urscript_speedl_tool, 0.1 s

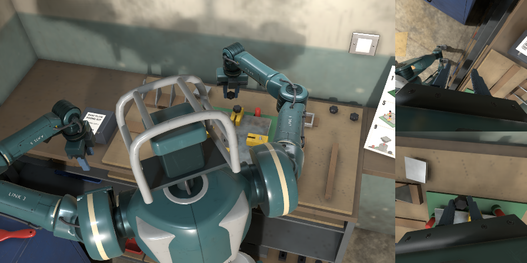R 17 1183 1193, -8 99 6, 100 8 2, 29. L -435 1059 825, 0 100 0, 5 0 100, 48. Base. Camera 1280, -7 76 65, 100 9 0

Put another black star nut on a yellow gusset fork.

speedl(in_tool([-0.004, -0.071, -0.010, 0.00, 0.01, -1.48]), a=5) # right
rq_move(255) # right
speedl(in_tool([0.000, 0.000, 0.000, 0.00, 0.00, 0.00]), a=5) # left
rq_move(144) # left
set_base([0.000, 0.000, 0.00])
